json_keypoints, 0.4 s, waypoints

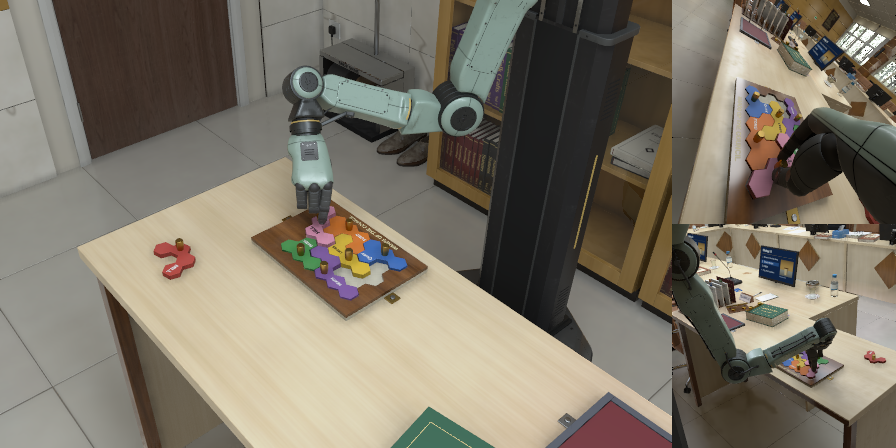R 523 -92 45, 0 1 -100, 55 84 1, 2, tips 20 41 148, 22 70 150, 8 54 76, -14 51 67. Camera 1252 882 940, -49 -62 -60, -78 63 -1
{"arm": {"points": [522.0, -93.7, 165.5, 516.6, -101.5, 45.4, 528.6, -82.9, 45.6], "thumb": [19.5, 40.6, 148.3], "index": [21.9, 70.1, 150.0], "middle": [8.4, 53.6, 75.7], "ring": [-13.7, 51.4, 67.5]}}

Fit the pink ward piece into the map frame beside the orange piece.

{"arm": {"points": [522.2, -93.8, 156.8, 517.2, -100.6, 36.7, 528.2, -83.9, 37.0], "thumb": [21.9, 52.5, 145.2], "index": [23.1, 59.4, 146.7], "middle": [8.4, 53.6, 75.5], "ring": [-13.7, 51.4, 67.4]}}
